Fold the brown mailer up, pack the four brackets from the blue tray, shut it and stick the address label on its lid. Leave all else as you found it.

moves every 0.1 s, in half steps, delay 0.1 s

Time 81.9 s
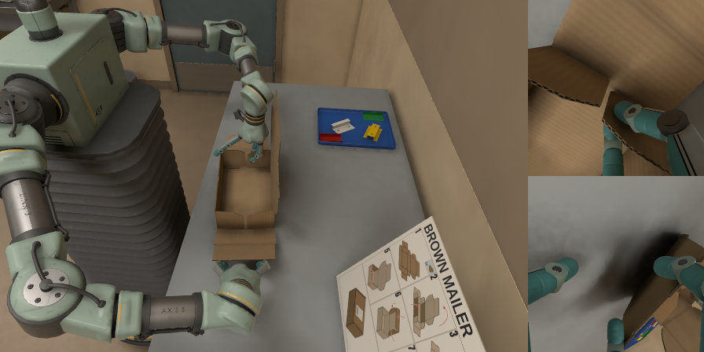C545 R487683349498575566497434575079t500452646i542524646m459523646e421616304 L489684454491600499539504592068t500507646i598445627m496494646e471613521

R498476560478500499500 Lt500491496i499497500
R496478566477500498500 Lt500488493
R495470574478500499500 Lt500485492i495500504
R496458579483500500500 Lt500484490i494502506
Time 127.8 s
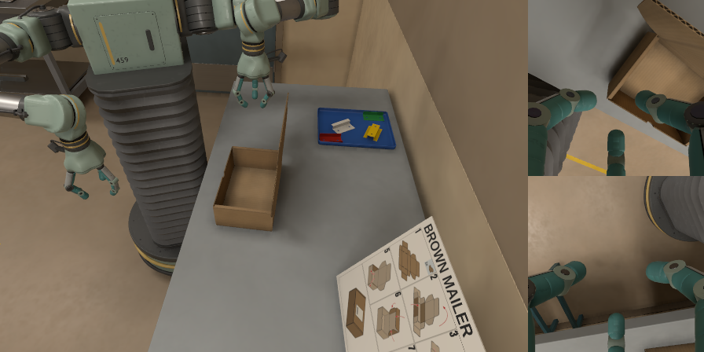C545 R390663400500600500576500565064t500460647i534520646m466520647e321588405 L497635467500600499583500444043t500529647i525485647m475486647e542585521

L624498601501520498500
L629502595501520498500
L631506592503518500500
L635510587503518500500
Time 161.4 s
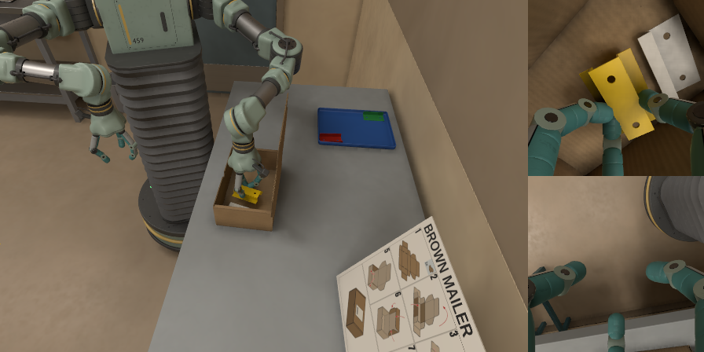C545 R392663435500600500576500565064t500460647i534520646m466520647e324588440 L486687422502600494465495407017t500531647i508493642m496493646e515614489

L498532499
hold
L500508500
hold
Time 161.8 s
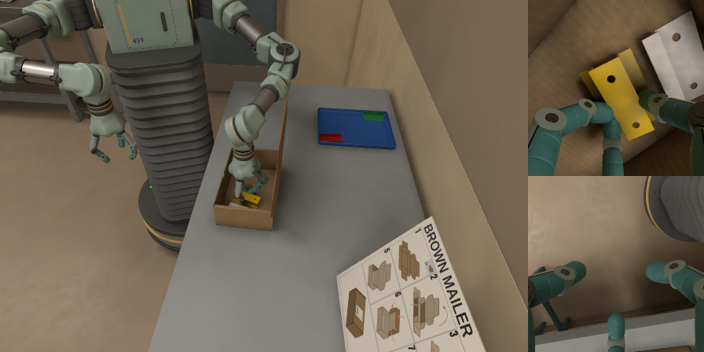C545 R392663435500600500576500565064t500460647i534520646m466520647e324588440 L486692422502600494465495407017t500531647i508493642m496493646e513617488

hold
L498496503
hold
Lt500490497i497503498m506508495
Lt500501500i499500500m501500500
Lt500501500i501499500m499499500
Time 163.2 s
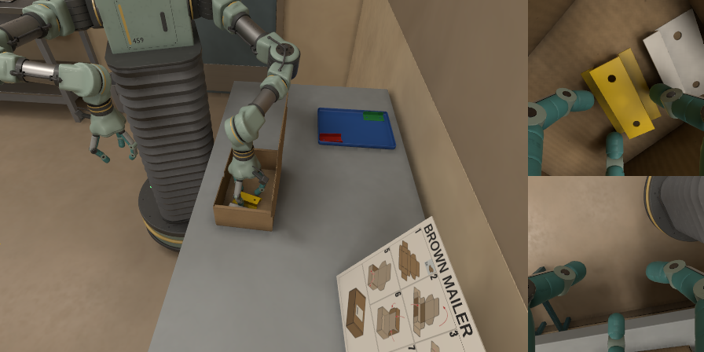C545 R392663435500600500576500565064t500460647i534520646m466520647e324588440 L486692422502600493465495407058t500542646i529483646m470481646e513617488

Lt500496500i502499500m499500500
Lt500496500
L499494504
L501494506
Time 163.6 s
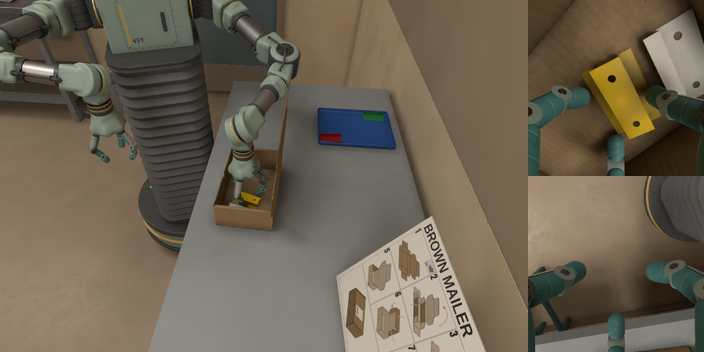C545 R392663435500600500576500565064t500460647i534520646m466520647e324588440 L486692422502600494465495407058t500538646i531482646m469482646e513617488

hold
hold
hold
hold
L499482502t500492500i493504500m507504500
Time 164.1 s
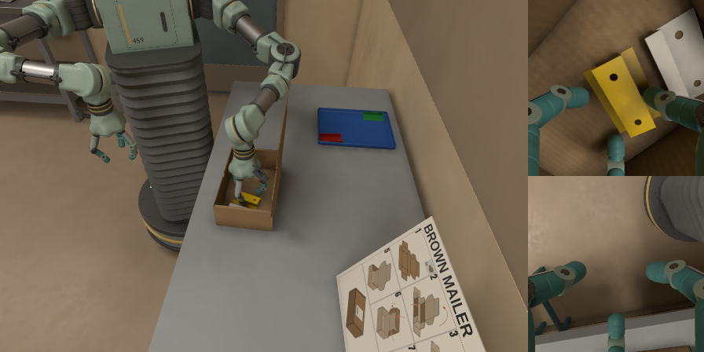C545 R392662435500600500576500565064t500460647i534520646m466520647e324588440 L486692422502600494465495407058t500537646i532481646m469482646e514616489

L498464503t500489500i490506500m510506500
L496434505t500489500i490506500m510506500
L494408508t500498499i497502499m503502499
L482382514t500487495i484510492m516510492e513442499
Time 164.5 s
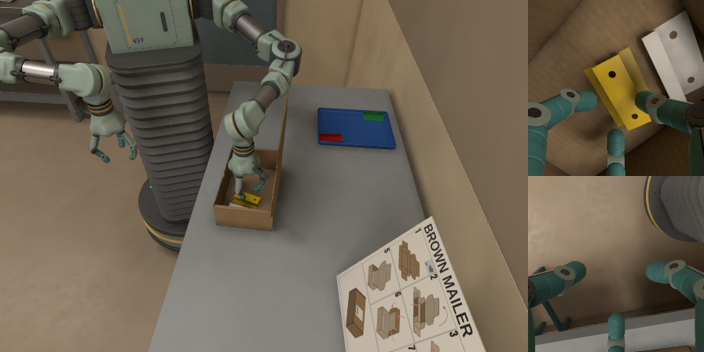C545 R392663435500600500576500565064t500460647i534520646m466520647e324588440 L486686422502600493465495407036t500526646i522487646m478487646e515611489

L474366518500498500500t500496500i497502500m503502500
L476372519502486501500t500499502i500500502m500500502
L486382522502472501500t500501501i501500501m500500501
L497380538502452501500t500486493i482510490m518510490
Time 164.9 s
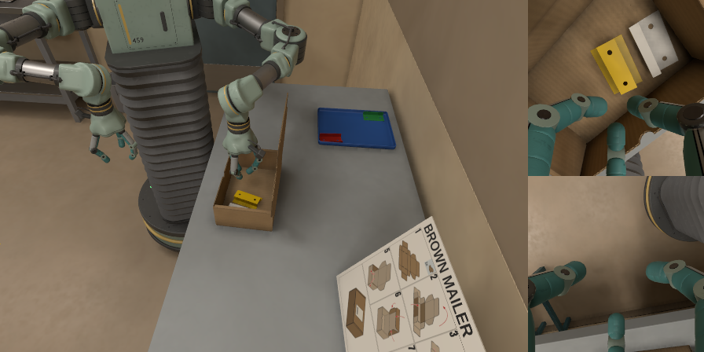C545 R392662435500600500576500565064t500460647i534520646m466520647e324588440 L483666425502600493468494405026t500522646i518490645m482490646e518601489

L503370560502438501500t500496499i496502499m504502499
L512366586502428504500t500492497i490505495m509505495
L517374609502426504500t500508505i511493506m488493506
L526388626502424504500i510494505
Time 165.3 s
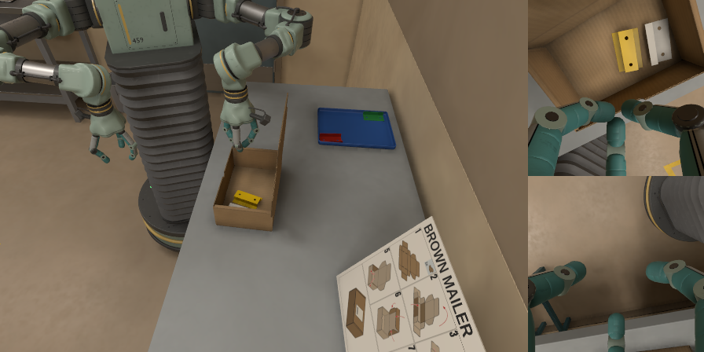C545 R392663435500600500576500565064t500460647i534520646m466520647e324588440 L484646434503600494501494400004t500513643i508496641m492496641e524590496

L535402638503424502500m490494505
L545416645503422502500
L553428648502422504500t500501500
L563440648502422504500
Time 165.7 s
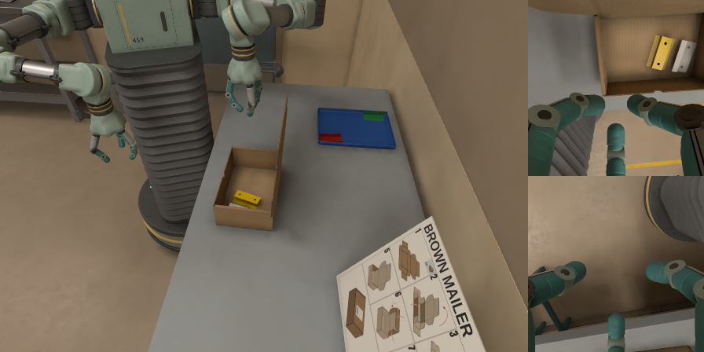C545 R392662435500600500576500565064t500460647i534520646m466520647e324588440 L490630456503600496543495410026t500521647i518489646m482489646e534585512

L573448648502422504500
L582458645502422504500
L592464642500424503500
L601472636500424503500
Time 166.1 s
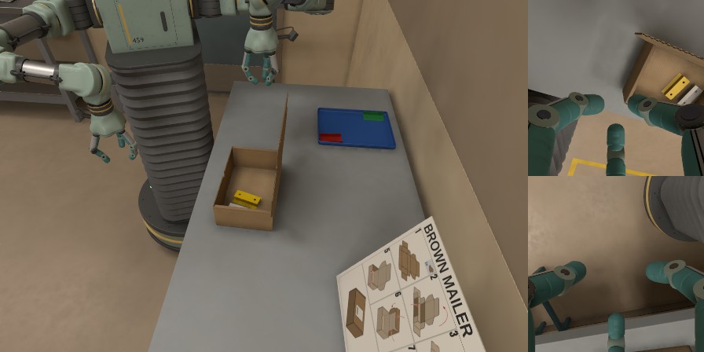C545 R392662435500600500576500565064t500460647i534520646m466520647e324588440 L502622479502600497577496436027t500521647i518489646m482489647e543584536

L608480629500424503500
L616488623500422503500
L623494616500422503500
L632502607499422502500
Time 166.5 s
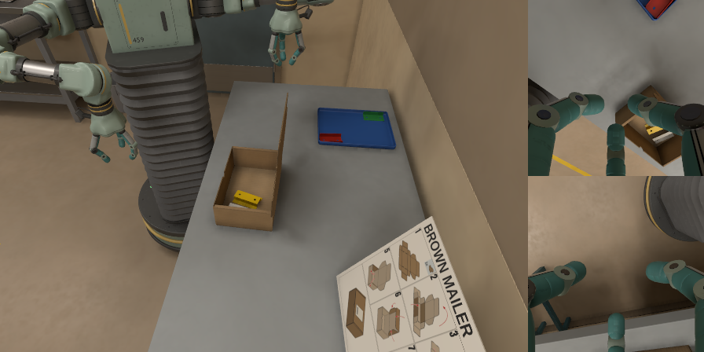C545 R392662435500600500576500565064t500460647i534520646m466520647e324588440 L520619499501600497597498474027t500521647i518489646m482489647e545589563

L639508598499424502500
L645516587500424500500
Re502502501 L649522577500424500500e477508578
Re503504500 L653530568500422497500e481492560
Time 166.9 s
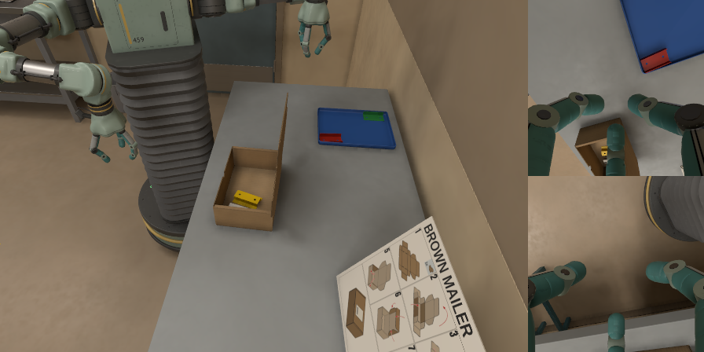C545 R392662435500600500576500565064t500460647i534520646m466520647e324588440 L543620514501600497598500517027t500522647i518489646m482489647e542594581

L657538561500422497500e485486541
L658546549498422496500
L656554541498424496500
L653566528498424496500
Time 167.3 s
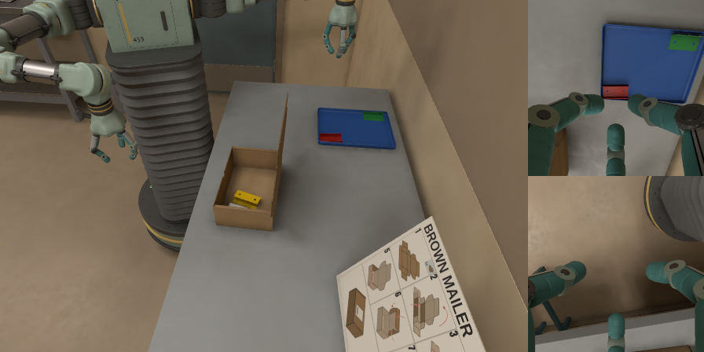C545 R392662435500600500576500565064t500460647i534520646m466520647e324588440 L568627523502600497582501557027t500522647i518489646m482489647e540592586

L649578520498424496500
L641594512498422496500
L627608506498422496500
L603618501499426494500
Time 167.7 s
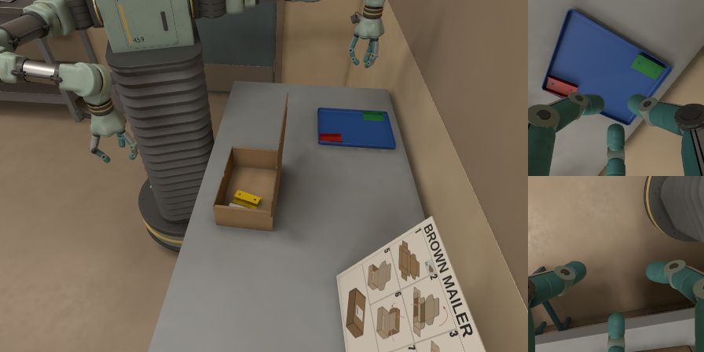C545 R393662435500600500576500565064t500460647i534520646m466520647e324588440 L592640526503600497551501586027t500522647i518489646m482489647e542594578

L580620499499432494500
L550604500499444494500
L527582500499458494500
L510548500
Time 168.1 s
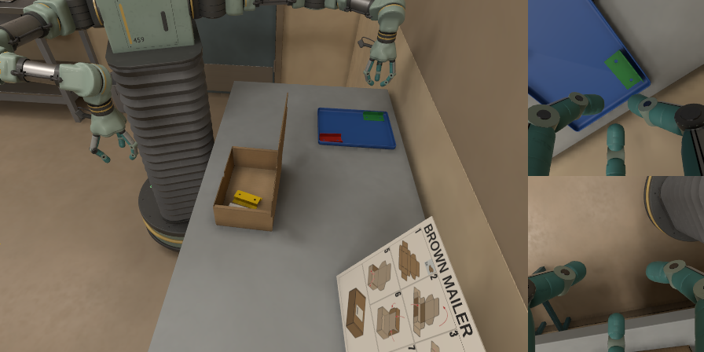C545 R393663435500600500576500565064t500460647i534520646m466520647e324588440 L604659526505600498516501599027t500522647i518489646m482489647e544596569

L502522501
hold
hold
hold
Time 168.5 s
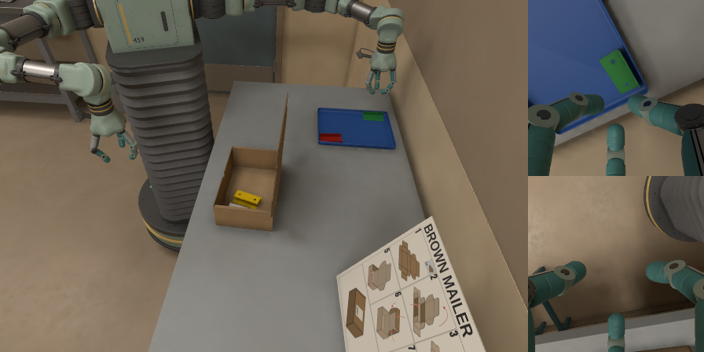C545 R392662435500600500576500565064t500460647i534520646m466520647e324588440 L605664526507600498509501600027t500522647i518489646m482489647e544596569

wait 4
L494496501
hold
hold
hold
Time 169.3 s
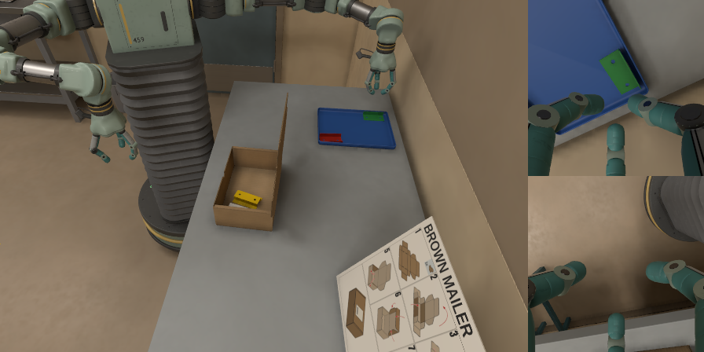C545 R392662435500600500576500565064t500460647i534520646m466520647e324588440 L605664526507600498509501600027t500522647i518489646m482489647e544596569

L504518498517498490500
L511540496534498480500
L513558492546498474500
L515562493546498474500
L512562497541498478500
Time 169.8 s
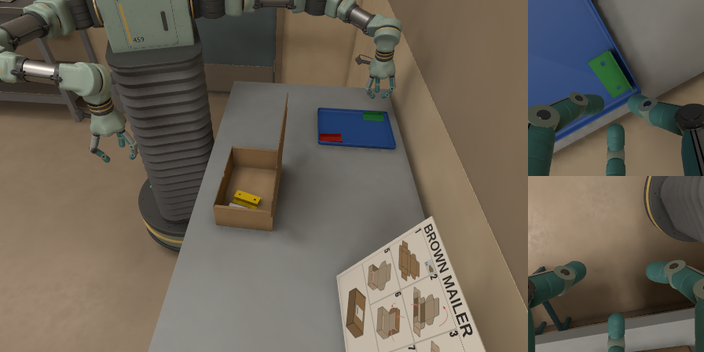C545 R392662435500600500576501565064t500460647i534520646m466520647e324588440 L607670526516597516508483598027t500522647i518489646m482489647e545599560

L510560497534500480500
L506560499525500486500
L503560500517500490500
L502560501
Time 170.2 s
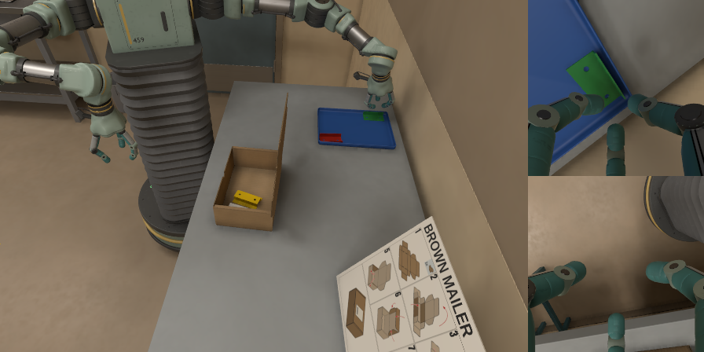C545 R392662435500600500576500565064t500460647i534520646m466520647e324588440 L609681525526591534505464593027t500522647i518489646m482489647e545604550

L497556500
L497544500
L496528502
hold
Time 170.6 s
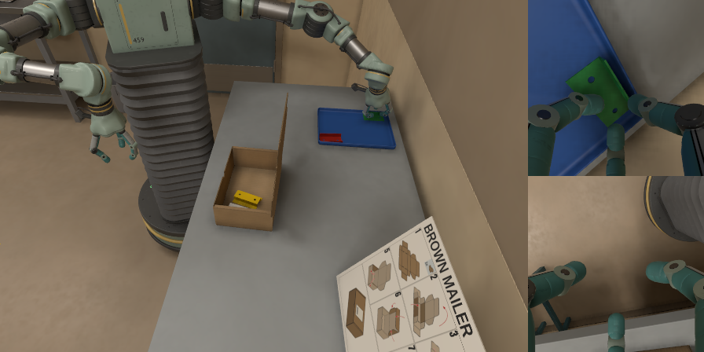C545 R392662435500600500576500565064t500460647i534520646m466520647e324588440 L610690525527589536504462592027t500522647i518489646m482489647e544609546

L496502502
L491498496
L487498488
L478498479i502499501
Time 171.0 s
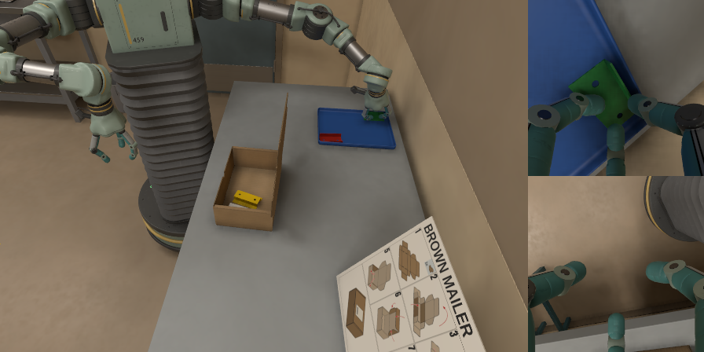C545 R392662435500600500576500565064t500460647i534520646m466520647e324588440 L609691525527589536504462592026t500522647i517490646m482489647e544609546

L473498473
L473498473
L478496476i503498501
L485496487
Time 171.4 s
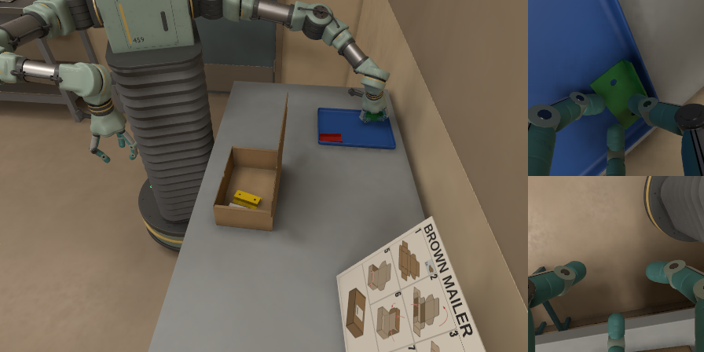C545 R392662435500600500576500565064t500460647i534520646m466520647e324588440 L606691521527589536504462592027t500522647i518490646m482489647e544609545

L490494493
L494480501i501499501
L498464503
L497454508494500501500
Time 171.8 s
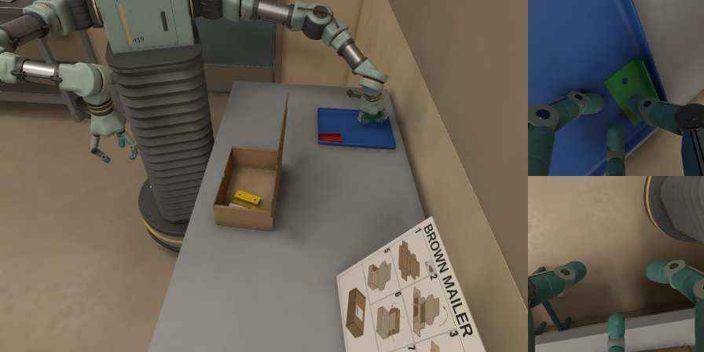C545 R392662435500600500576500565064t500460647i534520646m466520647e324588440 L605690519527589536504462592028t500522647i520489647m482489647e544608546

L497454510488500506500i499501499
L497458518475500514500
L496464522462502522500
L497470528449502529500
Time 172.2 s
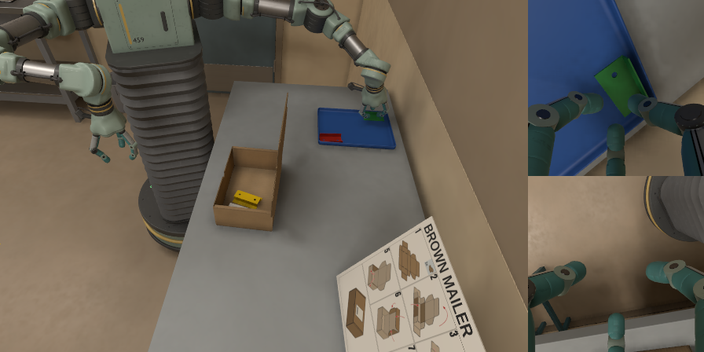C545 R392662435500600500576500565064t500460647i534520646m466520647e324588440 L605684521523593529505469595027t500522647i519489646m482489647e545603554

L496476529442502532500
L498480523453502523500
hold
hold
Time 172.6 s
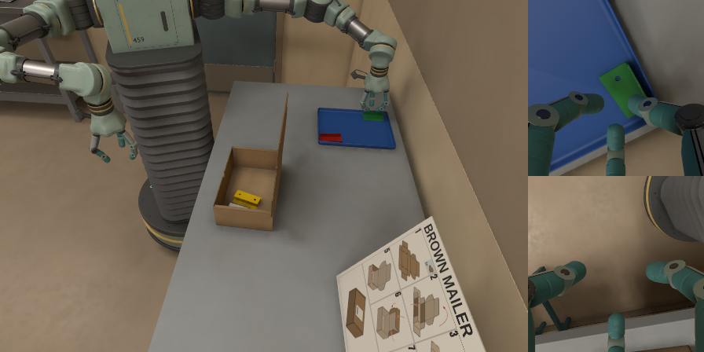C545 R392662435500600500576501565064t500460647i534520646m466520647e324588440 L604681524508600501509498600027t500522647i519489646m482489647e545600564

hold
L499496502
hold
hold
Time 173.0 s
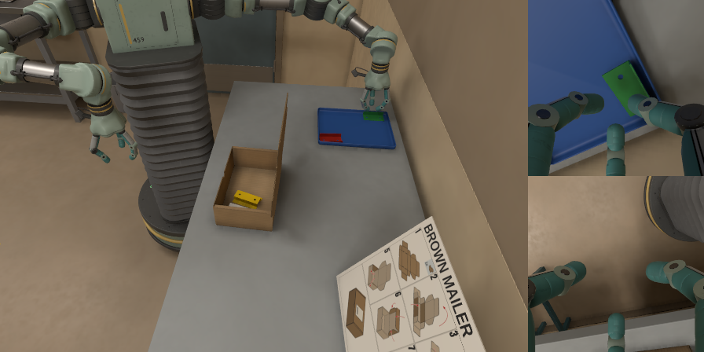C545 R392663435500600500576500565064t500460647i534520646m466520647e324588440 L604680524507600499510500600027t500522647i519489646m482489647e545600564

hold
L499500504524498491500
L501504508549496481500
L502508507566496474500e505518412
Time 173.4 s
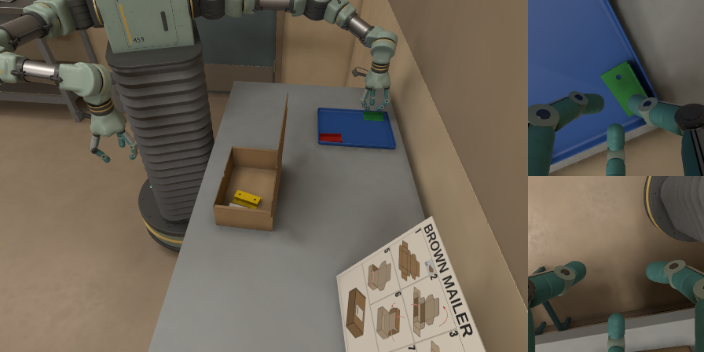C545 R392662435500600500576501565064t500460647i534520646m466520647e324588440 L604681525509599504509495599027t500522647i519489646m482489647e545601562

L505510506567494473500e500522398
L506512505561496475500e495528399
L505516506551496478500
L501520508536498484500
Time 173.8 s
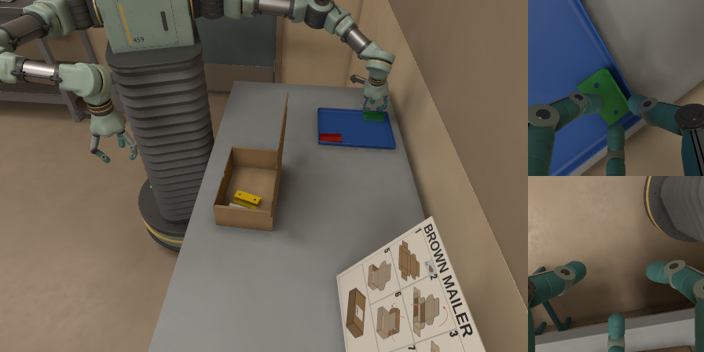C545 R392663435500600500576500565064t500460647i534520646m466520647e324588440 L606683526522589539503459591027t500522647i519489646m482489647e544605547

L500524507526498489500
L499528504
L498532503
L496528502
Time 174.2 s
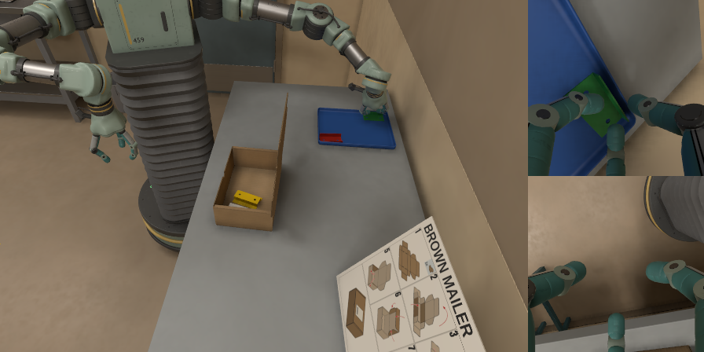C545 R392662435500600500576501565064t500460647i534520646m466520647e324588440 L607687528527582551500447585027t500522647i519489646m482489647e543610540

L496520502
L497510500
L497504500
Li501498501
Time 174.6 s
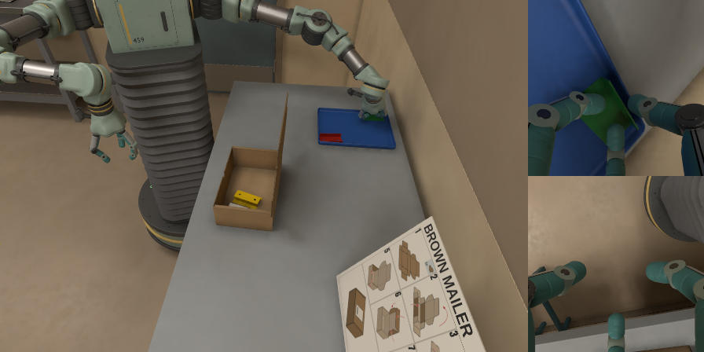C545 R392662435500600500576500565064t500460647i534520646m466520647e324588440 L607691528527581552499446584026t500522647i518491645m482489647e542612539

hold
L498500503i502496502
Li502495502
Li502494503
Li503494503
L499500502i504493503
L498500499
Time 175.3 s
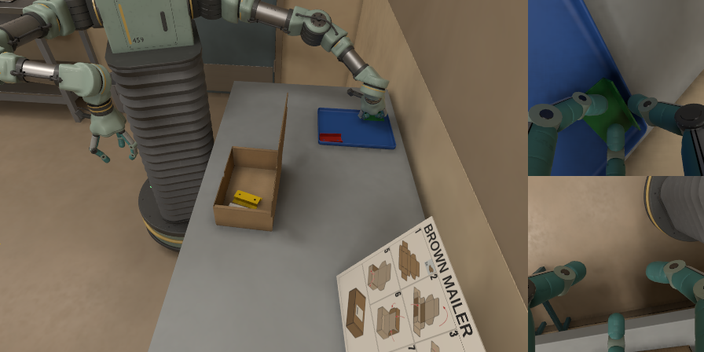C545 R392662435500600500576500565064t500460647i534520646m466520647e324588440 L606691528527581552500447585025t500522647i517492646m482489647e542612538

L496500495i505492503
L496500492
L494502488i505491503
L489502484i506490503
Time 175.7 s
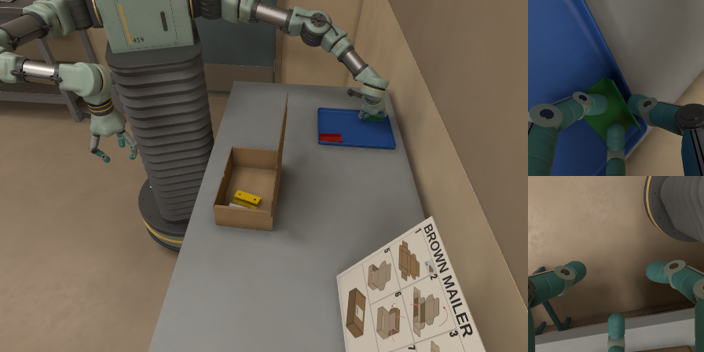C545 R392662435500600500576500565064t500460647i534520646m466520647e324588440 L606691527527581552499446584025t500522647i517493646m482489647e542612538

L487502481i506489504
L484502478i507488504
L484502478
L485502479i509487504
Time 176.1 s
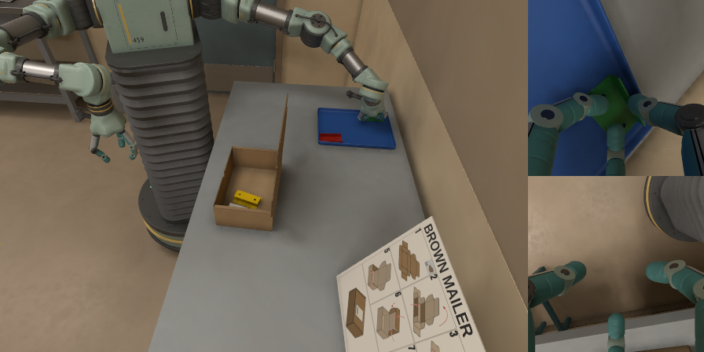C545 R392662435500600500576500565064t500460647i534520646m466520647e324588440 L605691524527581552499446584024t500522647i516492645m482489647e542612536

L485502479i509486504
L487504481i510486504
L487504483i511485505
Li512485505
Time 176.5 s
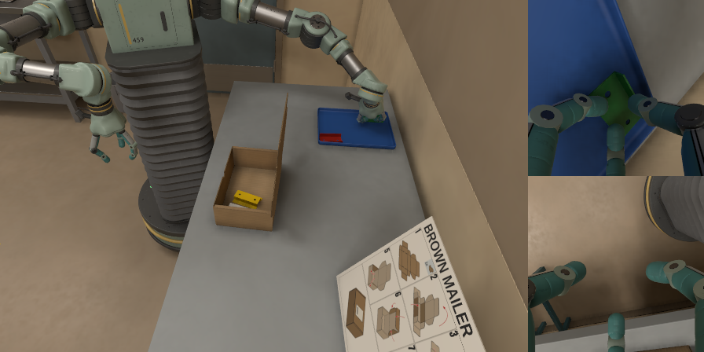C545 R392662435500600500576500565064t500460647i534520646m466520647e324588440 L603691521527581552499446584024t500522647i515492645m482489647e541612534

Li513485505
Li514484505
hold
Li515484505
L496500499i516483505
L498488503493498502500i517483505
L501474506484496505500
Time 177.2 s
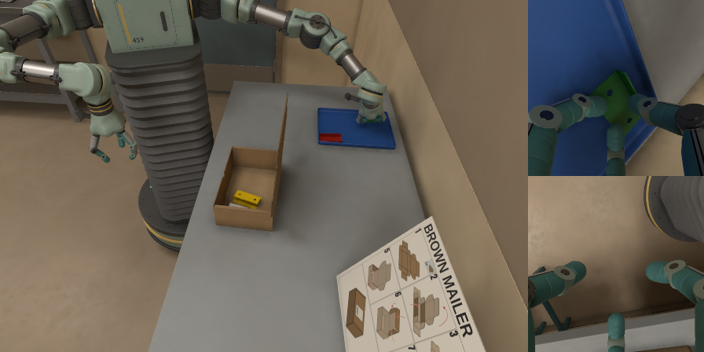C545 R392662435500600500576500565064t500460647i534520646m466520647e324588440 L603691520527581552499446584025t500522647i516490646m482489647e541612534

L503474512474496508500i516484505
L505480516470498510500i512489503
L506488522466500512500i506495501
L507492520463500513500i500498500
